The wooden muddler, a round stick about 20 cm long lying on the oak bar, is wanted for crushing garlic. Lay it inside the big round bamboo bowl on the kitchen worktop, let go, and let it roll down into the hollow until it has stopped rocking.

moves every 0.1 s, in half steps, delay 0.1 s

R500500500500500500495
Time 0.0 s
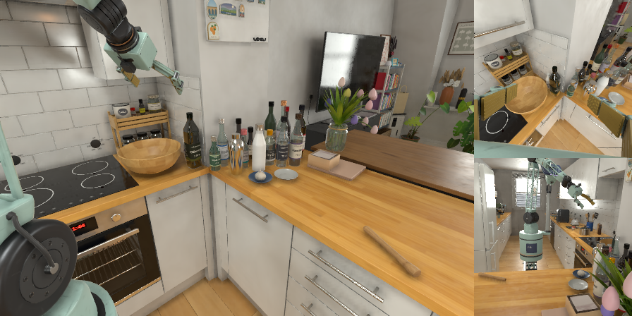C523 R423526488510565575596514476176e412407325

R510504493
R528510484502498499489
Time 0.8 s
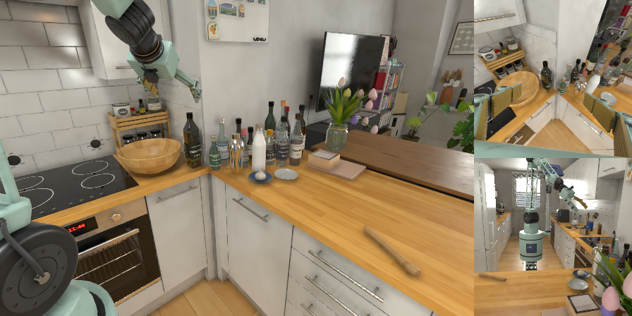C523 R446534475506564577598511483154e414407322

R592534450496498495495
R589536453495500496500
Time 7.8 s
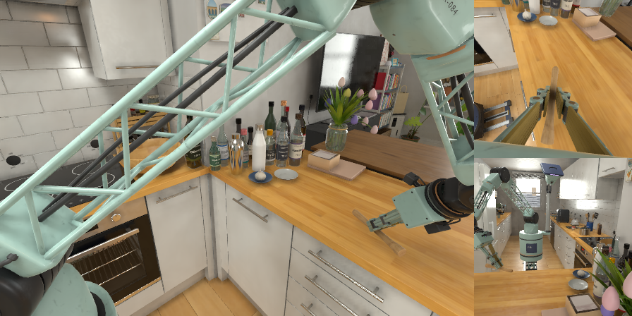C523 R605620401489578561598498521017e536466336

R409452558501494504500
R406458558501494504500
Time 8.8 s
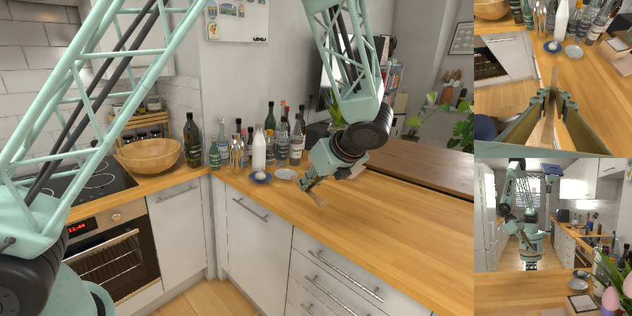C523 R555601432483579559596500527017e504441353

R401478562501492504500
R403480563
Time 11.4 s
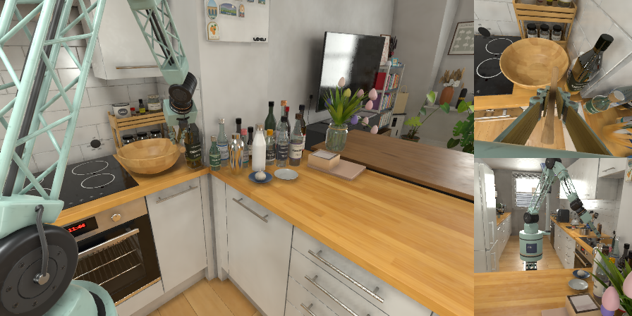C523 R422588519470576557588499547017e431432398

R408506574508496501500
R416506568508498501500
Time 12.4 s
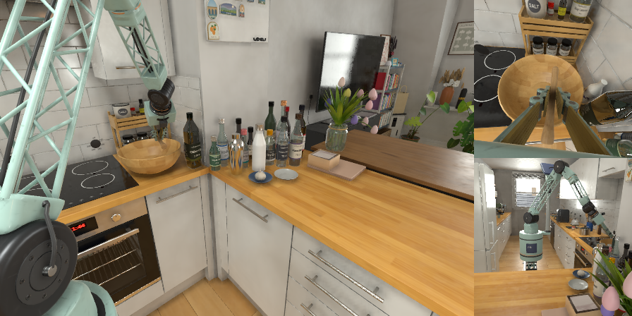C523 R398591538467573560587498550017e420439411

hold
R482506513
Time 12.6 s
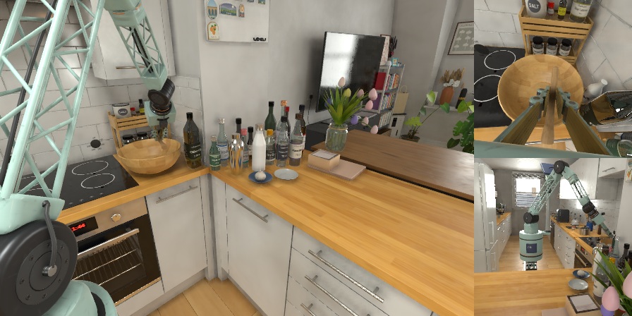C523 R398591538467573560587498550017e420440411

R460514527
R437528536499502498500
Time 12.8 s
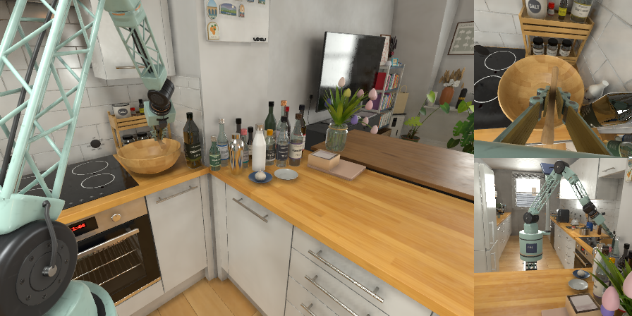C523 R395593540467573559587498550017e418441413

R424536535
R422548529499502498500
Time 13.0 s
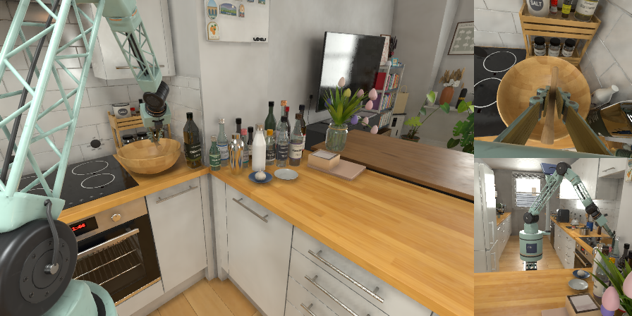C523 R387597544468574559587498549017e413444417

R427560526498502497500
R438570520496502498500
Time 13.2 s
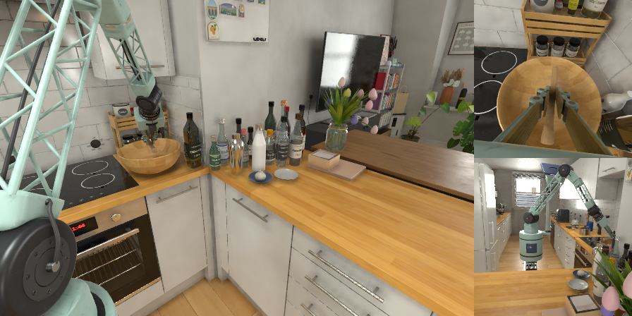C523 R379603547469575558587498549017e408448422

R447576516497500500500
R460580509497500500500
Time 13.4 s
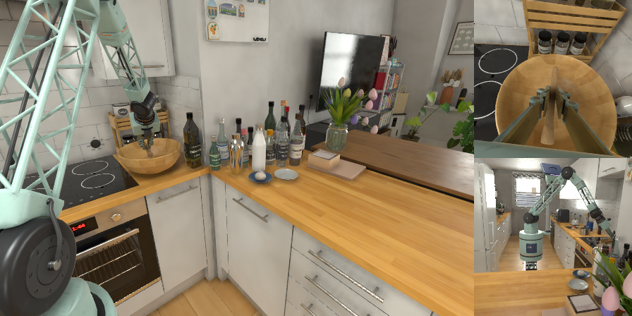C523 R374611548470577557587498549017e404453427

R468576501497500502500
R478564496498500501500
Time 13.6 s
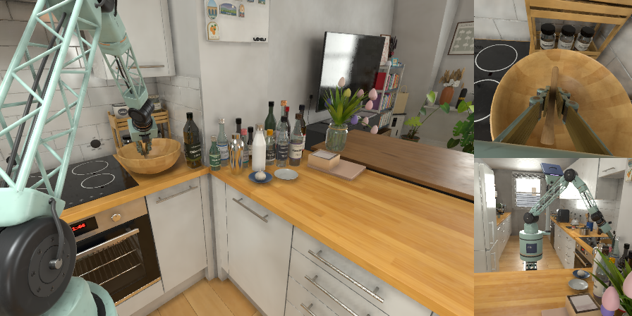C523 R370619549470577556587499549017e402458432

R486552495497498500500
R491536494
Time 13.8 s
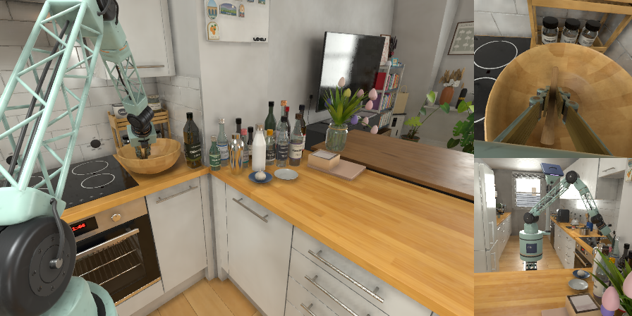C523 R368625548469578555587499549017e401462435

R495522496
R498510497
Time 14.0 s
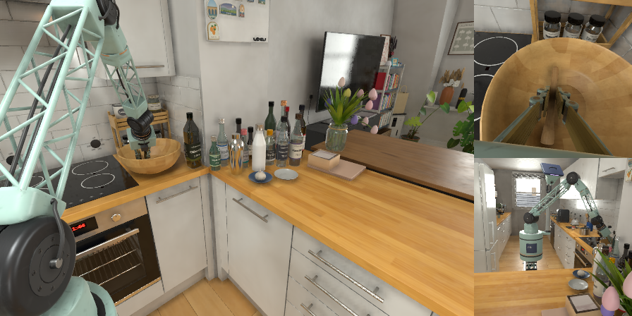C523 R368627548469578555587500549017e400463436

hold
hold
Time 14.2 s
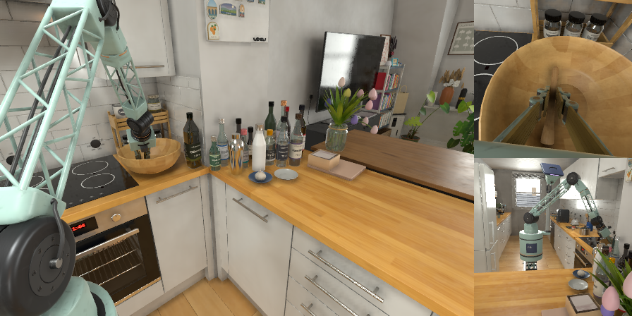C523 R368628548469578555587499549017e400464436

hold
hold
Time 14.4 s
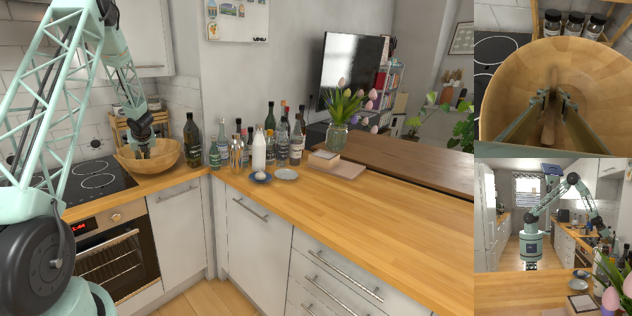C523 R368628548469578555587499549017e400464436

hold
R499500498
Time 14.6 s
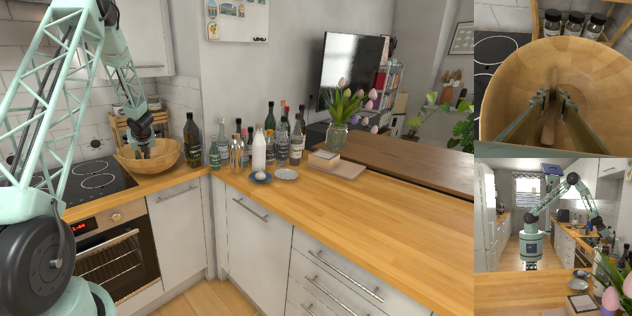C523 R368628548469578555587500549017e400464436

hold
hold
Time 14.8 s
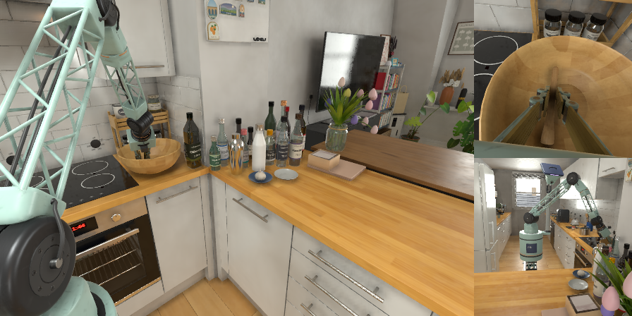C523 R368628547469578555587500549017e400463436

hold
R504500502498500501540
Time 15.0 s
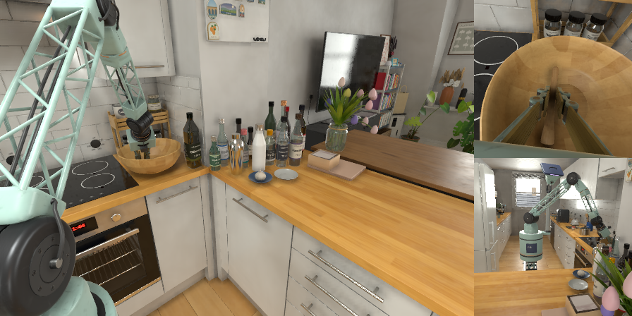C523 R368628547469578555587500549017e400463436

R507500503498500501540
R512500506500500500540
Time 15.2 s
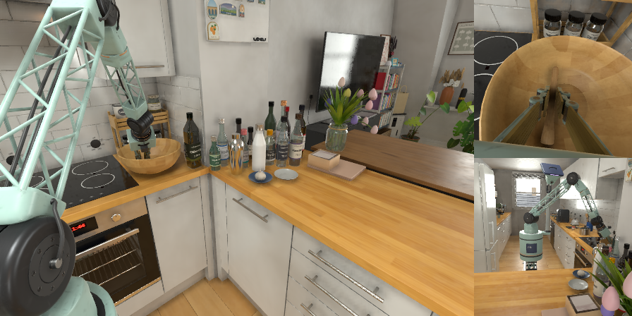C523 R368628548469578554587500549027e401464436

R517500510500500500540
R521498512500500500540
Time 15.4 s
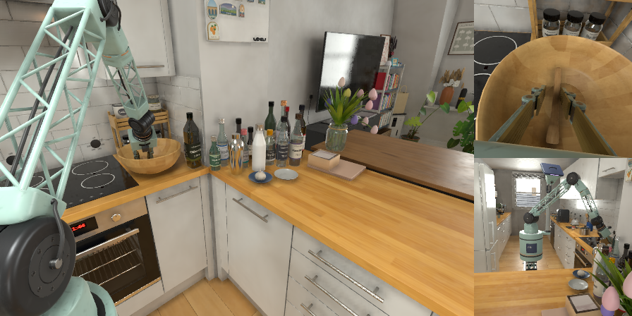C523 R370628549469578554587500549056e402464437

R521494512500500500535
R519478509
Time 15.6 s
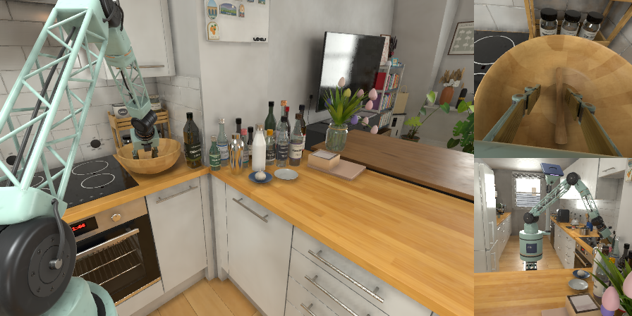C523 R372627550469578554587500549084e403464437

R518462504
R520440493
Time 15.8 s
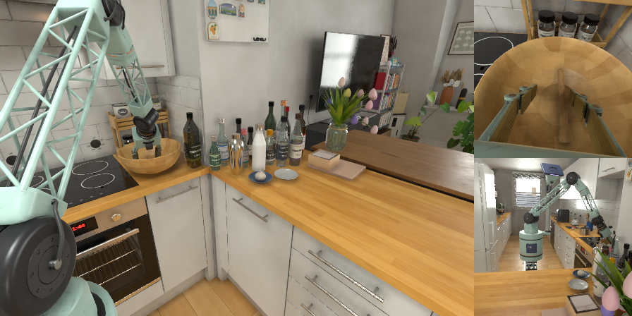C523 R374624551469578554587500549090e404462435

R518422484
R521408470
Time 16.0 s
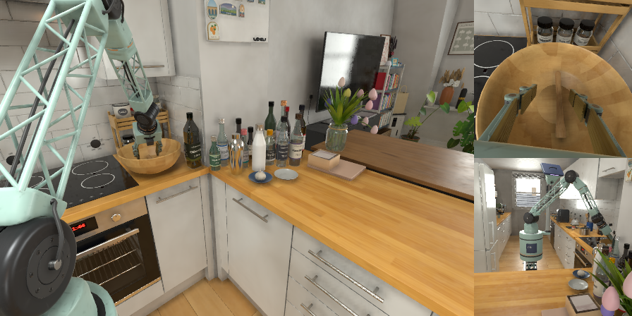C523 R376616549469578555587500549090e406457431

R522402462
R526406457
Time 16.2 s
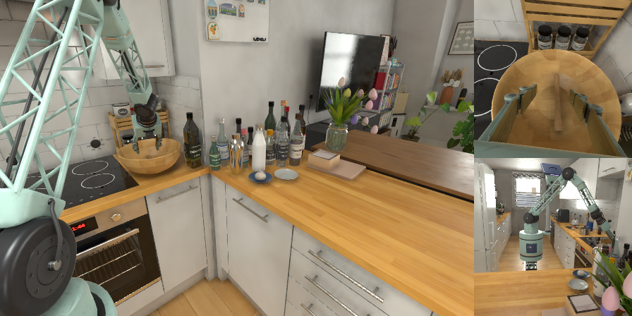C523 R378605545469578555587500549090e407449423

R524418455
R520440463
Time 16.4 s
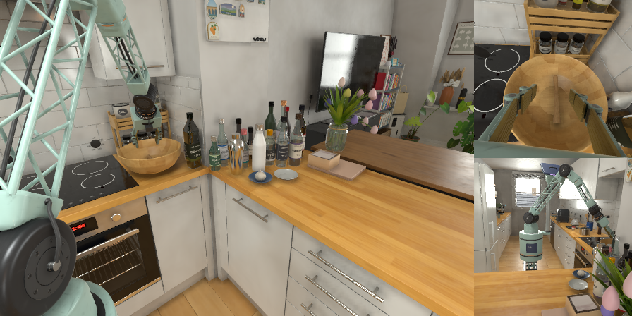C523 R381596541469578555587500549090e409443415

R513460471
R507480485
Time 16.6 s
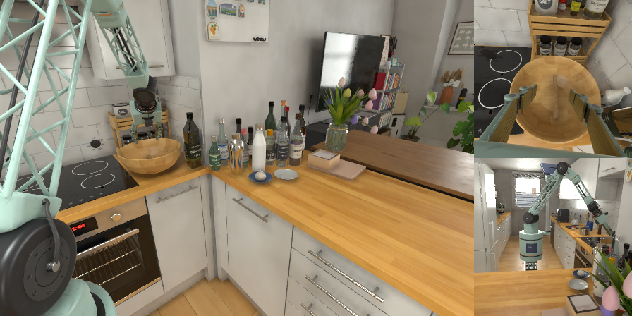C523 R383591538469578555587500549090e410439411

hold
R500502500
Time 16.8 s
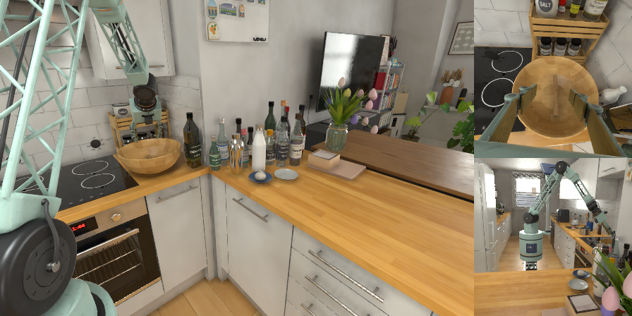C523 R383591537469578555587500549090e410438410

hold
hold
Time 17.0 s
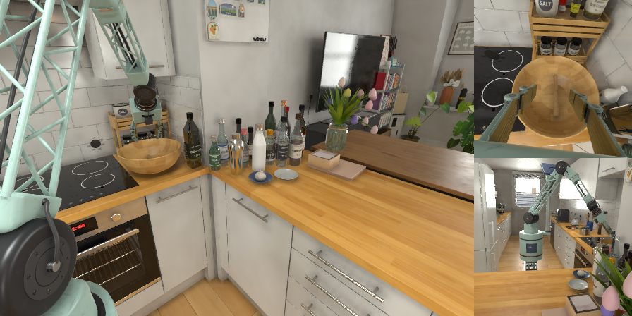C523 R383591537469578554587500549091e410439410

hold
hold
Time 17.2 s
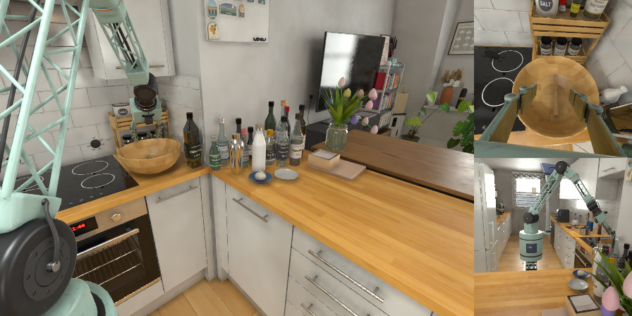C523 R383591537469578554587500549090e410439410

hold
hold
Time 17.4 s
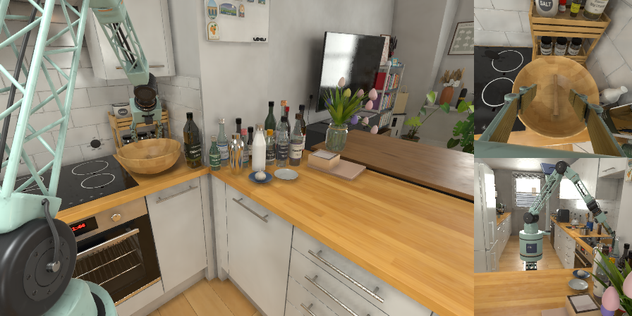C523 R383591537469578554587500549090e410439410

hold
hold
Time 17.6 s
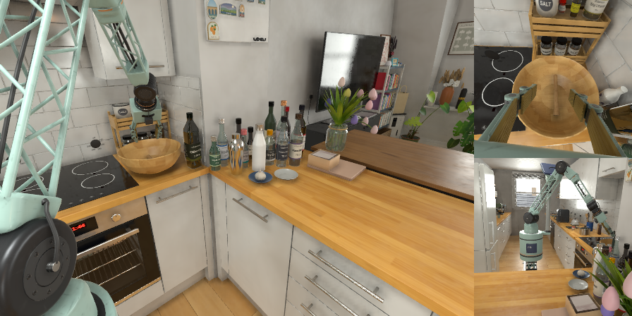C523 R383591537469578554587500549090e410439410

hold
hold
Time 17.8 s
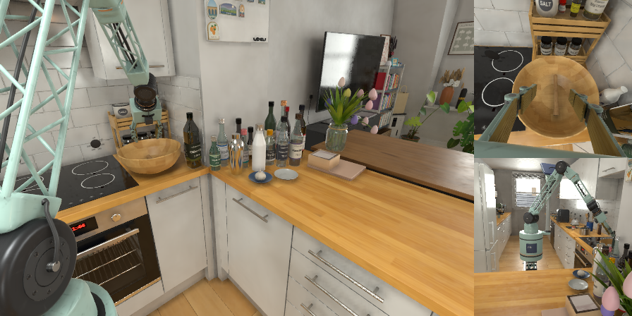C523 R383591537469578554587500549090e410439410

hold
hold
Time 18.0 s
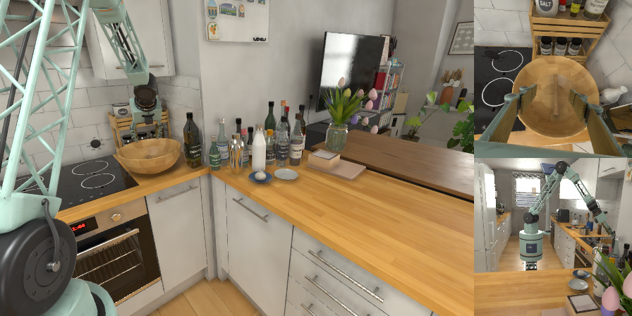C523 R383591537469578554587500549090e410439410

hold
hold
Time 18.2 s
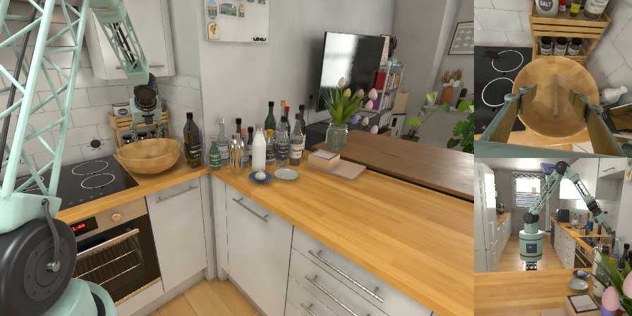C523 R383591537469578554587500549090e410439410

done
